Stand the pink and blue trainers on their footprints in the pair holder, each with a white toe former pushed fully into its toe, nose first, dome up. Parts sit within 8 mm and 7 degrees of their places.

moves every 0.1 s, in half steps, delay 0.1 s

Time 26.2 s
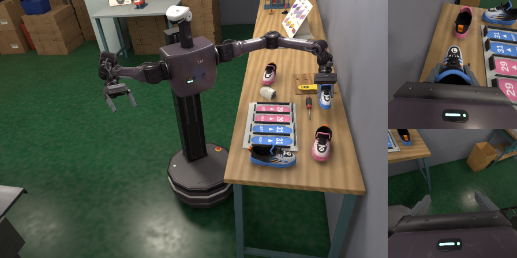C537 R396696565542564436437470428110e356696669 L655736608489565425401500515053e600687702

L488476537498466499500
L488476537498466499500
L489476540499466502500
L491476541499466502500
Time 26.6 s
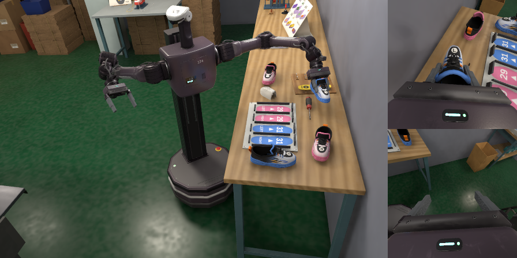C537 R396696565542564436437470428110e356695669 L653731616509564424401500489053e593693719

L491478541500466500500
L489478540500466500500e468530537
L489478540500466500500
L489478540500466500500
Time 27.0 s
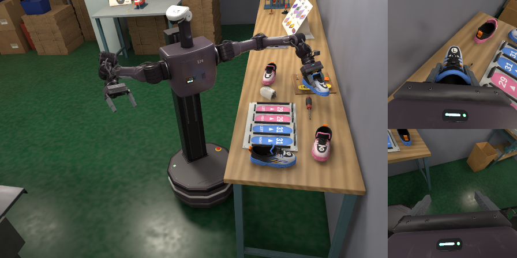C537 R396696565542564436437470428110e356695669 L651727625529564429407500463053e585699729

L488478541500466500500
L488476541500466500500
L490476542500466500500e483512513
L490478542500466500500e485514510
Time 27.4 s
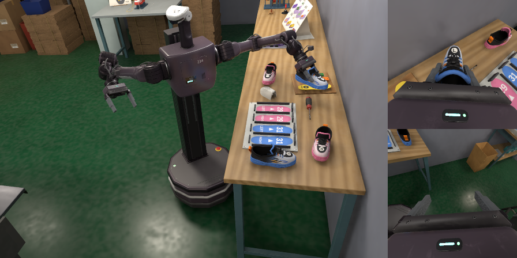C537 R396696565542564436437470428110e356695669 L648722634546564439420500440053e579703735

L490478542500466500500e490504510
L490478542502468501500e492488514
L489482540502470501500e495476509
L490482533500474500500e495472509
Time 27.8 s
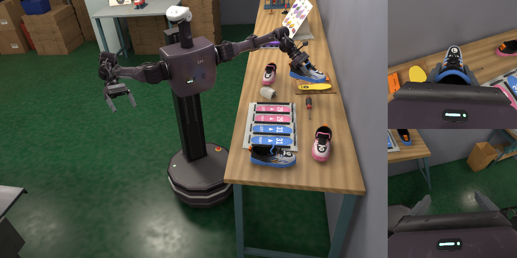C537 R396696565542564436437470428110e356696669 L646718643560564452438500422053e577703737

L492488523500482500500e498478508
L495492513500488500500e500482504
L497496505
L499498502
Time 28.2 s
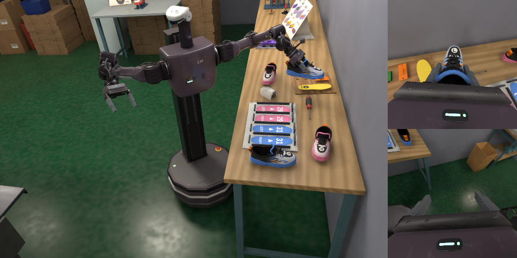C537 R396696565542564436437470428110e356696669 L645716648566564460449500414053e576698739

hold
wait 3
B502497501
B505491503
B510484506
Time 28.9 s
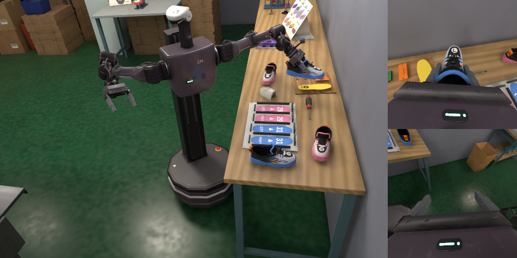C537 R396696565542564436437469428110e356695669 L645716648566564460449500414053e575698739

B514477508
B517471510
B521466512
B524461514
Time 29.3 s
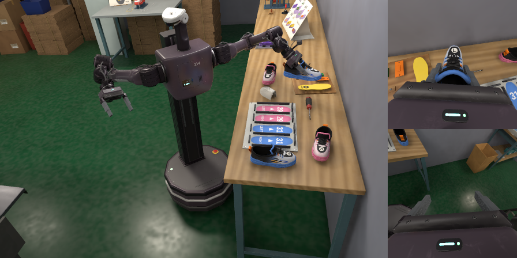C537 R392696554544564437439469427110e350695657 L639716643567564462450500413053e567698732

B527456515
B529452517
B532448518
B534445519
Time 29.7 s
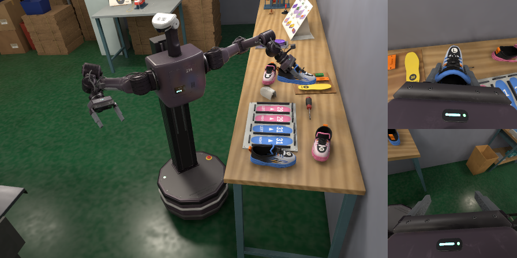C537 R385696532546564439442469424110e338695633 L628716633568564465455500411053e552698718

B535443520
B536442521
B537441521
B537440521
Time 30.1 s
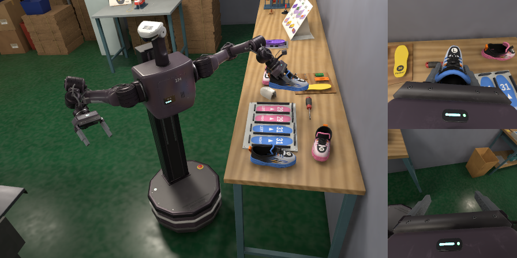C537 R377696503550564442447470421110e324695601 L613716618570564469460500408053e532698699

B537441521
B536442521
B535444520
B533446519
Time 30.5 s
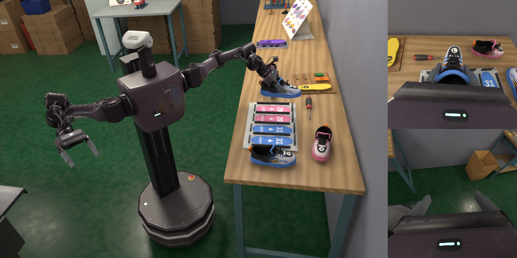C537 R371696472554564445452470417110e312695566 L599716602572564474466500406053e513698678

B531449518
B529453516
B526458515
B523463513
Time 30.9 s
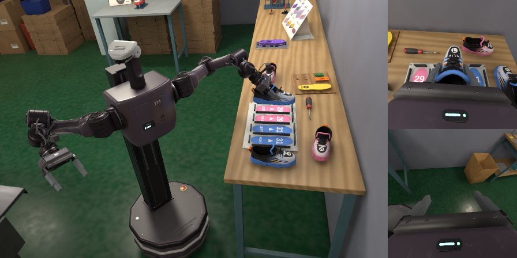C537 R367696444557564448457470415110e303695536 L587715587574564478472500404053e498698658

B520467512
B516473509
B512479507
B508486505
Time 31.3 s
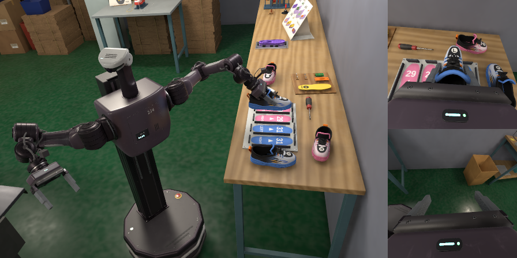C537 R366696426559564451460470413110e298695516 L581716577574564481475500403053e488698645

B505493503
L501500505500500500500
hold
hold
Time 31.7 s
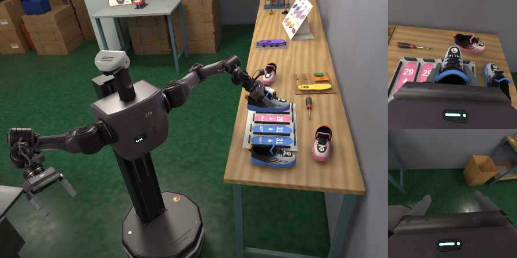C537 R366696422559564451461470413110e297695510 L579715575575564482476500403053e486698642

hold
hold
hold
hold
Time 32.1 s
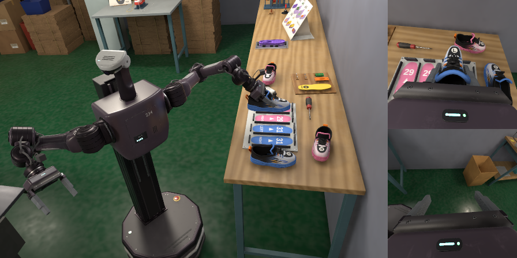C537 R366696422559564451461470413110e297695510 L579716575574564482476500403053e486698642

hold
L502506504
L508516507
L515534513
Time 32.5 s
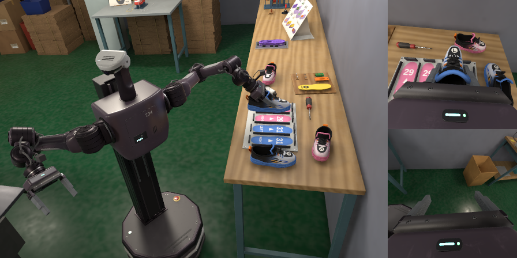C537 R366696422559564451461470413110e297695510 L580717575575564482476500403053e486698642

L521552516
L520570514e478512506
L517580510e482510503
L511582504e484506504
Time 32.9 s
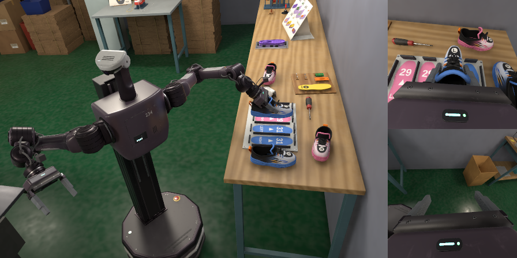C537 R366696422559564451461470413110e297695510 L584730578574564482476500403053e482699643

L505578503e486506504
L500566500e489506503
L498554499e495502501
L498538499e497502501
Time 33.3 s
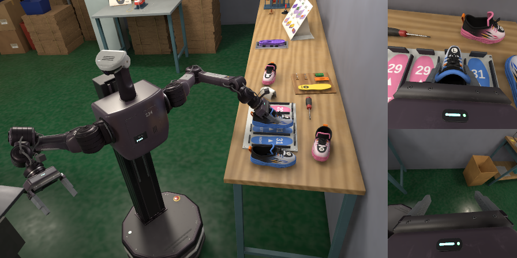C537 R366696422559564451461470413110e297695510 L586746579575564482476500403053e479701644

L497528501
L497516501
L498508499500500500529
L498502499
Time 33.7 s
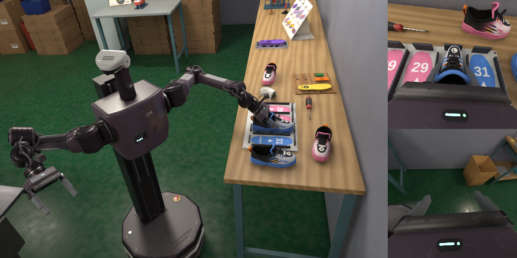C537 R366696422559564451461470413110e297695510 L586752579575564482476500403053e479701644

hold
hold
hold
hold
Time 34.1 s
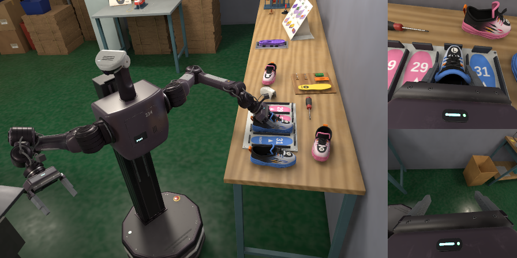C537 R366696422559564451461470413110e297695510 L586752579575564482476500403072e479701644

hold
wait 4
L500500500
hold
L500500500
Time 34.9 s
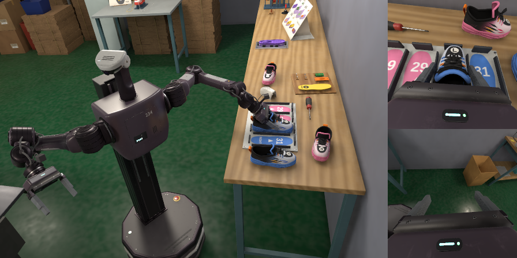C537 R366696422559564451461470413110e297695510 L586752579574564482476500403082e479701644

hold
L499500502
hold
L499498502
L495490501
L489480503
L479462504
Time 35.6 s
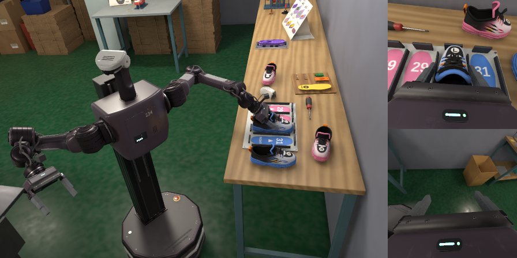C537 R366696422559564451461470413110e297695510 L586752579575564482476500403082e479701644

L473444507e475506507
L464430507
L461426503500504500514
L467436490500512500500
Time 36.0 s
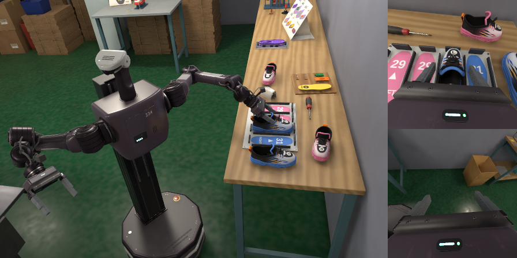C537 R366696422559564451461470413110e297695510 L580741580575564482476500403082e474701645

L477448475500518500500e504502498
L493466457499526502500
L503480442499532502500
L507488435500534500500
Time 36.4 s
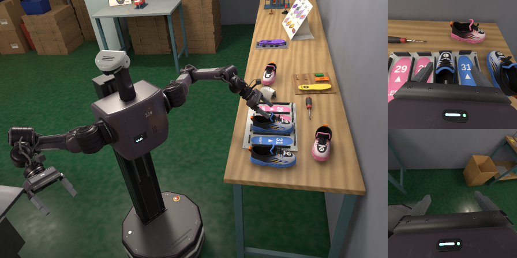C537 R366696422559564451461470413110e297696510 L575729575571564472463500407096e474701645

L508488433500536500500
L508488433500538500500e546496485
L507490435500538500500
L507490435498536499500
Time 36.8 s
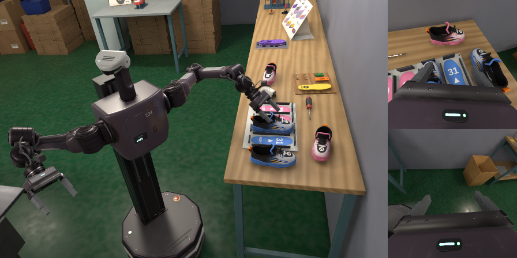C537 R366696422559564451461470413110e297695510 L577727560561564454439500420096e483699643

L504490436500536500500
L504488436500536500500
L504488436500536500500
L503492437500536500500
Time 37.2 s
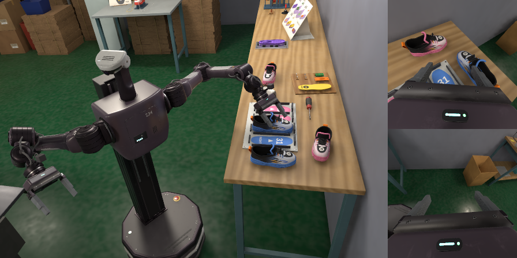C537 R366696422559564451461470413110e297695510 L579725546545564439420500440096e494695638

L503494437498536499500
L505496438498536499500
L504500440500536500500
L502502439500536500500
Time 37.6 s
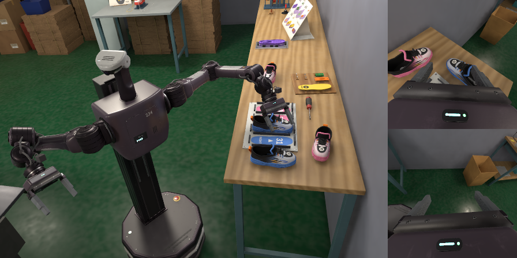C537 R366696422559564451461470413110e297695510 L580724532527564428406500465096e506691630

L502502439500536500500
L501504441500536500500
L501502441498536499500
L503502442499536497500
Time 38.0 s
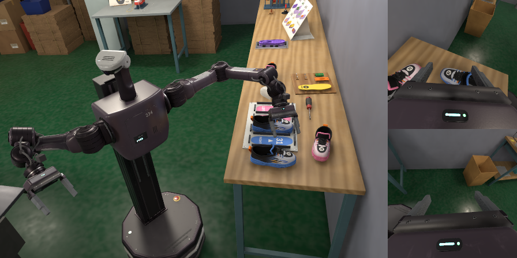C537 R366696422559564451461470413110e297695510 L581725518505564424400499492096e518687618

L503504442501536498500e545476406
L503504442502538501500e545468390
L502502444500536500500e534468376
L502500448500532500500e525462376
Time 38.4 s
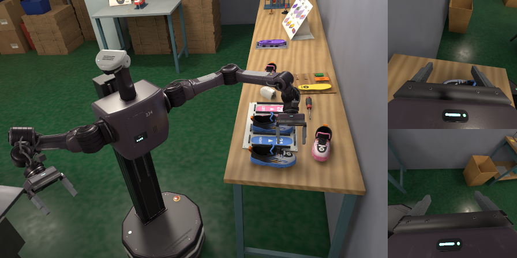C537 R366696422559564451461469413110e297696510 L583726505483564425402499521096e528682597

L501502457500526500500
L504496472499518497500
L500496484499512497500
hold
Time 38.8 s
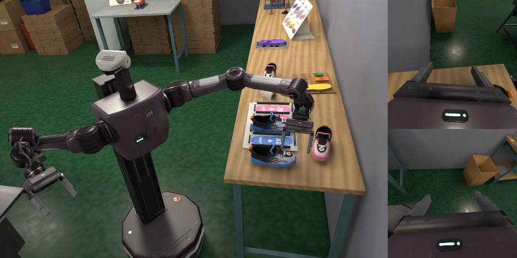C537 R366696422559564451461470413110e297696511 L584727496469564430409500541096e531675573

hold
hold
L499500502
hold
